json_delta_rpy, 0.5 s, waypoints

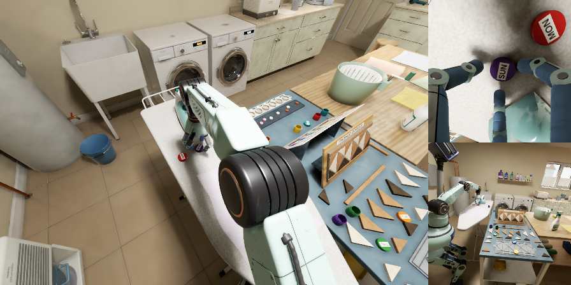R 345 560 132, 0 0 -100, 9 100 0, 50, tips 0 -33 147, 30 18 147, -28 16 147. Base. Camera 38 256 665, 51 38 -77, 60 -80 0

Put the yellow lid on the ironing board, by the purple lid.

{"arm": {"position": {"x": 26.3, "y": -113.5, "z": 34.5}, "rotation": {"roll": -0.1, "pitch": -0.5, "yaw": -5.3}, "grip": 0.34, "thumb": {"thumb_x": 0.0, "thumb_y": -0.1, "thumb_z": 0.0}, "index": {"index_x": -2.2, "index_y": -1.8, "index_z": 0.0}, "middle": {"middle_x": -0.6, "middle_y": 0.2, "middle_z": 0.0}}, "base": {"forward": -0.2, "left": -0.3, "turn_left": 0.0}}
